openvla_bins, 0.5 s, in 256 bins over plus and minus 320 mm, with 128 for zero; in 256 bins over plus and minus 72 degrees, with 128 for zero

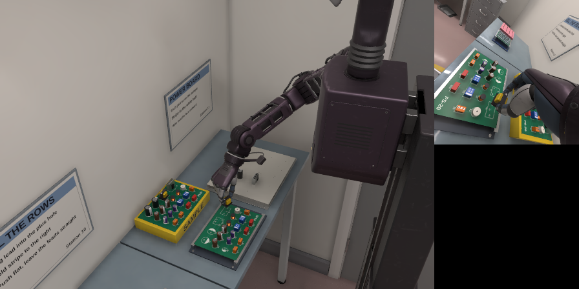R 30 168 1306, 3 81 59, -67 45 -58, 14, tips 13 21 105, 13 57 105, 5 38 53, -9 36 47, -18 35 43. Base. Camera 1792, -3 -81 -59

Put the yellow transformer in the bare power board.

120 143 126 127 111 116 0 128 128 128 128 128 128 128 128 128 128 128 128 128 128 128 128 128 128
